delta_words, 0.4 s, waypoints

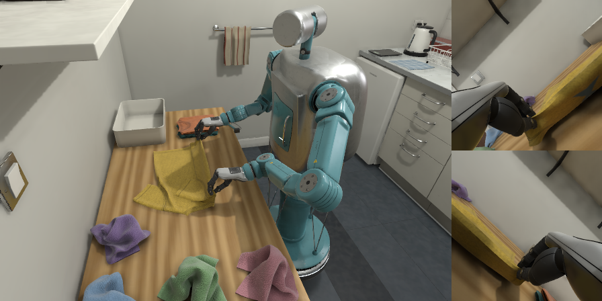R -125 704 1147, -56 82 -12, -80 -57 -17, 0, tips 15 38 125, 22 51 126, 6 50 125. L -46 704 773, -56 82 -12, 80 57 17, 0, tips 15 -38 125, 22 -52 126, 3 -51 126. Base. Camera 772, 0 56 83, 100 0 0

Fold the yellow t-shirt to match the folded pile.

R right 38 down 26 away 8 tipaway 0t506542476i496471484m499488493 L right 38 down 25 away 8t506460477i496529484m502513492 B500500500
